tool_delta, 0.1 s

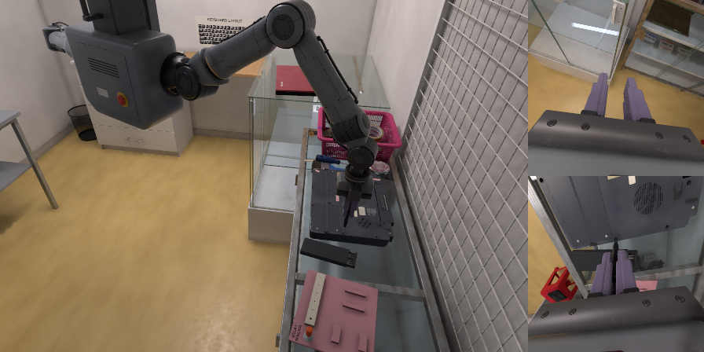R 265 675 724, 0 100 0, 98 0 -18, 9. L -384 593 1592, 74 67 3, 4 0 -100, 26. Base. Camera 1758, 1 60 80, 100 -2 0

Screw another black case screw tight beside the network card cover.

R500500500500500452492 L500500500 B500500500
